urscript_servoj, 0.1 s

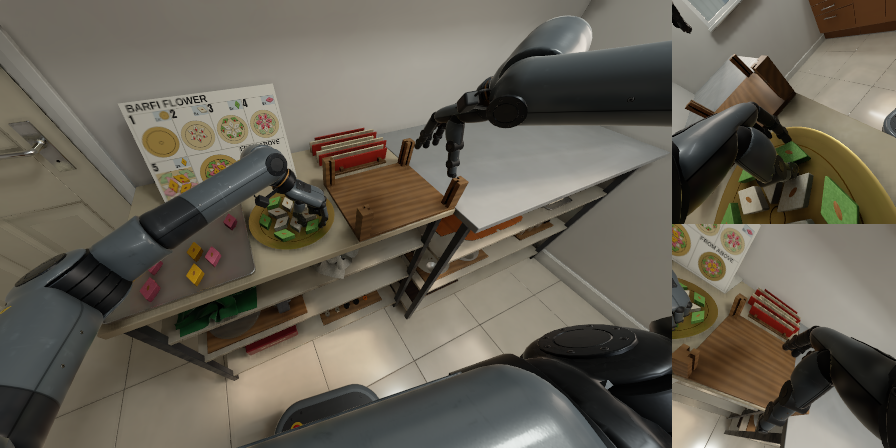R joints 24 134 -18 131 106 -41 39, 498 -346 229, 0 0 -100, 100 0 0, 96, tips 17 -13 122, 29 106 123, 6 107 125, -18 107 121. L joints 64 31 -56 86 92 -69 -39, 560 -66 24, 0 1 -100, 14 99 1, 18, tips 17 -22 124, 25 -67 125, 6 -44 65, -13 -42 58. Torso joints 584. Camera 126 -20 497, 65 -17 -74, -25 -97 0
servoj([0.4238, 2.3406, -0.3165, 2.2876, 1.8574, -0.7089, 0.6786]) # right
rq_move(0) # right
set_thumb([0.017, -0.013, 0.122]) # right
set_index([0.029, 0.106, 0.123]) # right
set_middle([0.006, 0.107, 0.125]) # right
set_ring([-0.018, 0.107, 0.121]) # right
servoj([1.1143, 0.5331, -0.9730, 1.5055, 1.6044, -1.2060, -0.6885]) # left
rq_move(208) # left
set_thumb([0.017, -0.022, 0.124]) # left
set_index([0.025, -0.067, 0.125]) # left
set_middle([0.006, -0.044, 0.065]) # left
set_ring([-0.013, -0.042, 0.058]) # left
set_torso([0.584])

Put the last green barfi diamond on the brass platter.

servoj([0.4249, 2.3412, -0.3172, 2.2879, 1.8579, -0.7087, 0.6784]) # right
servoj([1.1208, 0.5361, -0.9670, 1.5102, 1.6084, -1.2136, -0.6818]) # left
rq_move(198) # left
set_thumb([0.017, -0.019, 0.124]) # left
set_index([0.025, -0.070, 0.125]) # left
set_middle([0.006, -0.044, 0.066]) # left
set_ring([-0.013, -0.041, 0.059]) # left
